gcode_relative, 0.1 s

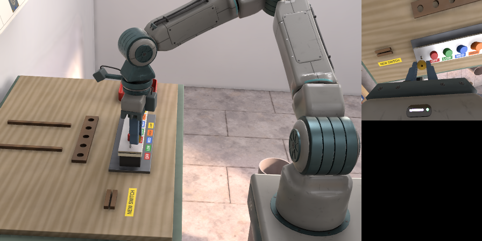R 439 -201 976, 0 0 -100, -15 -99 0, 23. Base. Camera 378 915 1661, -3 -87 -50, -100 1 5

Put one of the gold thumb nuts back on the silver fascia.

G91 G1 X5.6 Y-1.3 Z-1.1 A0.0 B0.0 C0.0 S0.0
